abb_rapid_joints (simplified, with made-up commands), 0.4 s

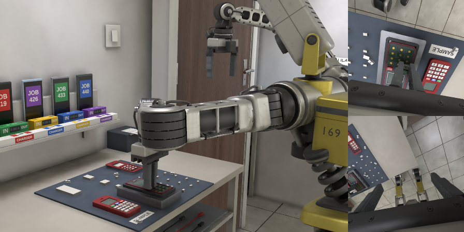R joints 134 17 -102 82 -49 98 -117, 401 -44 332, 0 0 -100, 0 -100 0, 110. L joints 77 90 -83 129 87 -86 -128, 307 354 57, 0 0 -100, -23 97 0, 13. Torso joints 286. Base. Camera -486 1020 466, 71 -67 -20, -68 -73 2
T_ROB_R: MoveAbsJ [134.2,17.0,-102.3,82.3,-48.7,97.8,-116.6], v10, fine, tool0;
T_ROB_R: g_MoveTo 110.0;
T_ROB_L: MoveAbsJ [77.4,89.6,-82.5,128.6,86.8,-86.1,-127.6], v10, fine, tool0;
T_ROB_L: g_MoveTo 13.2;
Set_torso [285.7];
Set_base [0.0,0.0,0.0];

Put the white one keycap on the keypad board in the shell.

T_ROB_L: MoveAbsJ [77.3,89.6,-82.6,128.6,86.6,-85.9,-127.5], v10, fine, tool0;
T_ROB_L: g_MoveTo 11.2;
